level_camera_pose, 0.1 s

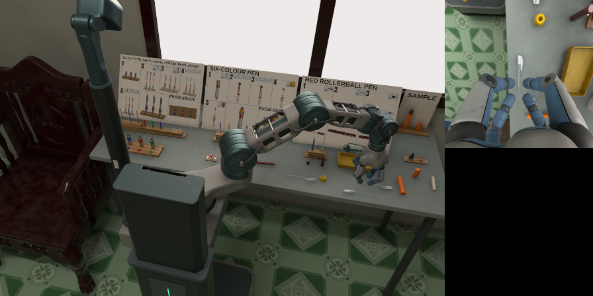R 540 1082 1009, 0 100 0, 84 0 54, 28, tips 0 -23 158, 24 0 157, 0 24 157, -24 0 157. Base. Camera 1181, 0 68 74, 100 1 0
R635770502500600500584500554028t500500500i500500500m500500500r500500500 B500500500

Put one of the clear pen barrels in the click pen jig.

R635771502500600500584500554028
